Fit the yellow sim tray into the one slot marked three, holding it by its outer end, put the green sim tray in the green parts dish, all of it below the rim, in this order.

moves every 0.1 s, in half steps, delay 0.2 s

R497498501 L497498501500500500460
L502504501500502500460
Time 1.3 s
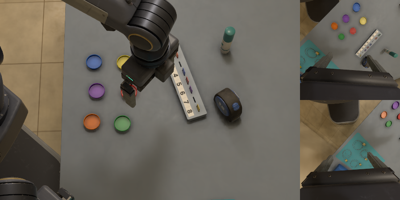C568 R458710277500600500565500576110e380651269 L503726353500600500565500576110e435646385

L509512501500506500460
L522526501500512500500
R497500498 L537542503500520500460
L547554502501524498460
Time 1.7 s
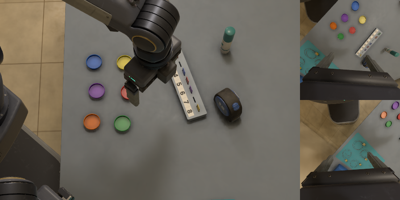C568 R458710277500600500565500576110e380651269 L506729353500600500569500573086e438646384

L551558504501526498460
L551558504498528499460
R497498501 L551558504498528499471
L551560504501526498500
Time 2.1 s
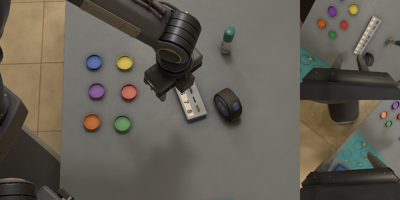C568 R458710277500600500565500576110e380651269 L517742354499600500582501558028e450651380

L551562504501528498500
L545562503501526498500
L537562503501526498500
L525554501499520497500
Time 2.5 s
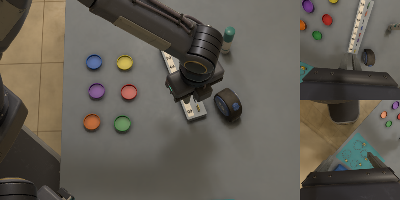C568 R458710277500600500565500576110e380651269 L528755355499600500591500540014e462659377

L511536502498510499500
L502520501500504500500
hold
hold
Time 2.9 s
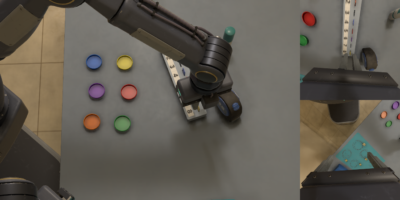C568 R458710277500600500565500576110e380651269 L532764356499600500595501531014e468664376

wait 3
L496496500
hold
L496496500
hold
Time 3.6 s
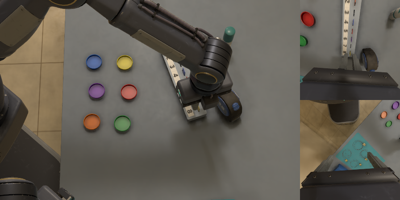C568 R458710277500600500565500576110e380651269 L532764356500600500595500531014e468664376

hold
L500508500
L500518500
L499522502
L497522501
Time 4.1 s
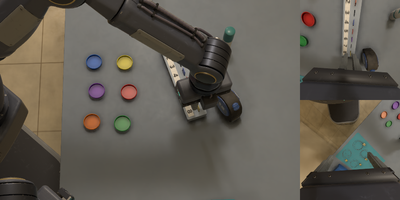C568 R458710277500600500565500576110e380651269 L532766356500600500595500531014e469665376

L498516499
L498510499
hold
hold
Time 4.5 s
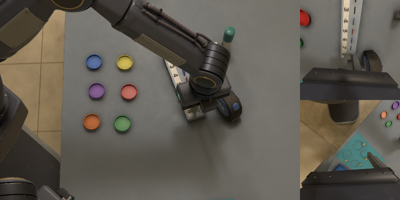C568 R458710277500600500565500576110e380651269 L532770356500600500595500531014e471667375

L497498501498500499486
hold
hold
hold
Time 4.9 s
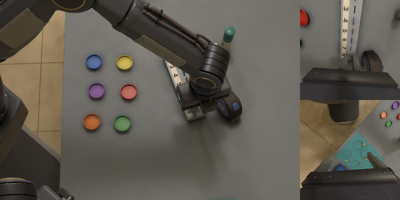C568 R458710277500600500565500576110e380651269 L532771356500600500595500531008e471667376

L498494499
L498484499
L497470501
L495458509
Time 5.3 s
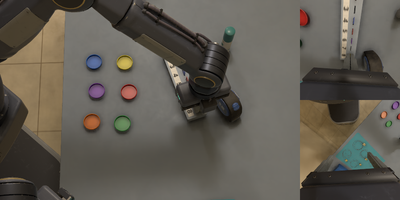C568 R458710277500600500565500576110e380651269 L532770356500600500595500531001e470666376

L490454522
L481468549
L473484577
L468494595
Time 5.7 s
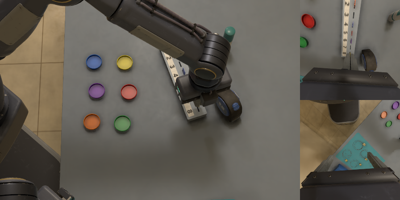C568 R458710277500600500565500576110e380651269 L531762359500600499595500531001e465662379

L467498596
L470506582
L477516563
L486522536
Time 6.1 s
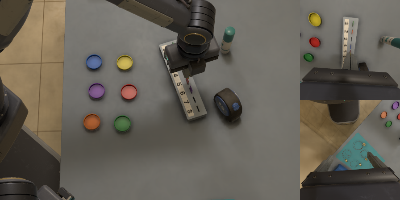C568 R458710277500600500565500576110e380651269 L524761379500600499595500531001e459659386

L495524513
L496516502
L497504501503500499500
hold
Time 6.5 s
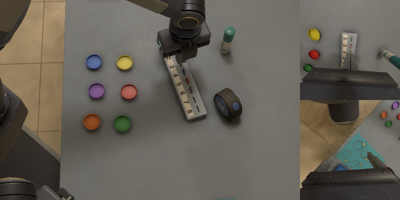C568 R458710277500600500565500576110e380651269 L522766385500600499595500531001e460660388

hold
L498498499
L498500499
L498502499
L498506499
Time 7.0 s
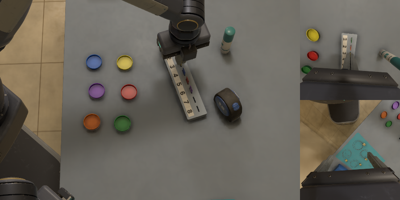C568 R458710277500600500565500576110e380651269 L522767385500600501595500531001e460660387

L498508499
L497510501
L497510501
L498510499
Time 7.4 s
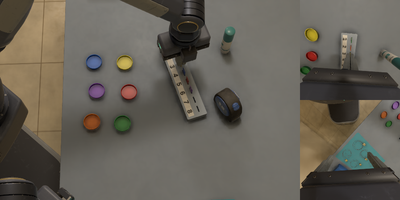C568 R458710277500600500565500576110e380651269 L522769385500600501595500531001e461661387

L498508499
hold
L497500501
hold
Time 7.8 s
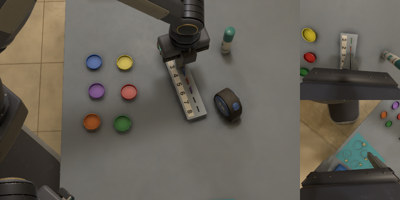C568 R458710277500600500565500576110e380651269 L522771385500600501595500531001e462662387

hold
L497500501500500500513
hold
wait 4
L498496499
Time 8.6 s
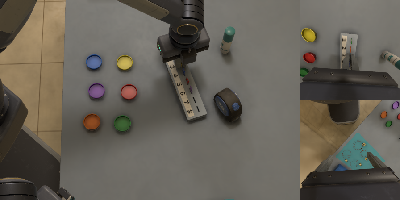C568 R458710277500600500565500576110e380651269 L522771385500600500595500531014e462662387

L498486499
L497472501
L492468514
L488470532
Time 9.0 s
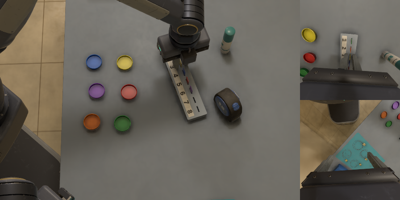C568 R458710277500600500565500576110e380651269 L522768386500600501595500531014e461661387

L486480540
L486490536
L490498522
hold
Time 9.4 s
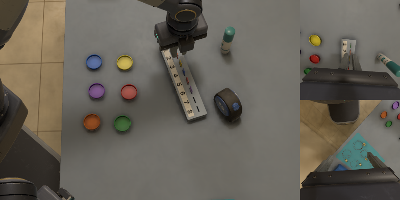C568 R458710277500600500565500576110e380651269 L520764392500600500595500531014e457658390

hold
L495506513
L490516524
L491520520
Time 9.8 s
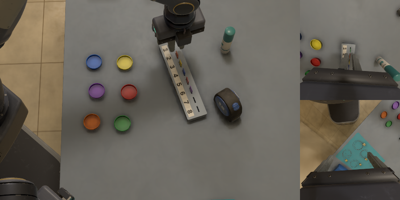C568 R458710277500600500565500576110e380651269 L519765395500600501595500531014e457659390

L494518506
L497514501
L498508499
hold
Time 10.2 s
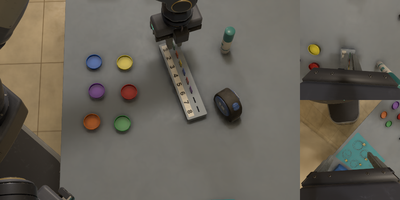C568 R458710277500600500565500576110e380651269 L518769397500600500595500531014e459660391

hold
L497498501498500499486
hold
hold
